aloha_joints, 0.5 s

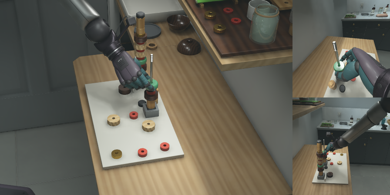R joints -55 59 -40 99 111 -15 7, 644 143 137, 60 23 -76, 36 -93 0, 23, tips 16 19 124, 16 70 126, 6 45 63, -10 43 56, -22 42 51. Torso joints 766. Base. Camera 815 -1091 1061, -12 78 -62, 99 15 1
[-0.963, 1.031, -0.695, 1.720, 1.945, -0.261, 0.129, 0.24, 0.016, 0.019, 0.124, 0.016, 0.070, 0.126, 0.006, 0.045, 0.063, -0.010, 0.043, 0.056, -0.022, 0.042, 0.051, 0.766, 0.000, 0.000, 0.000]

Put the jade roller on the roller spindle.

[-0.973, 1.061, -0.709, 1.715, 1.942, -0.246, 0.158, 0.09, 0.017, 0.034, 0.121, 0.017, 0.055, 0.122, 0.006, 0.045, 0.062, -0.010, 0.043, 0.056, -0.021, 0.041, 0.052, 0.767, 0.000, 0.000, 0.000]
